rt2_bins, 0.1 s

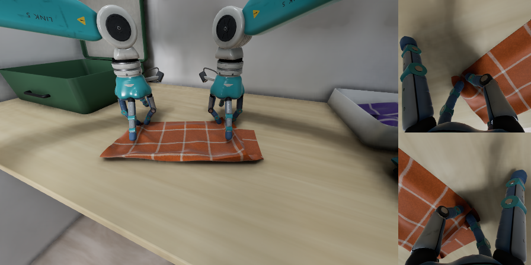R 531 -39 814, 1 0 -100, 3 -100 0, 12, tips 0 -12 123, 93 0 111, 0 13 124, -96 0 108. L 508 195 814, 0 -1 -100, 20 -98 1, 8, tips 0 11 124, 95 0 110, 0 -11 124, -93 0 111. Base. Head 4 34. Camera 165 6 1014, 83 6 -56, 7 -100 0

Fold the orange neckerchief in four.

0 128 129 128 128 128 128 255 128 129 128 128 128 128 128 127 128 128 128 128 128 127 128 128 128 128 255 128 129 128 128 128 128 128 130 128 128 128 128 128 128 128 128 128
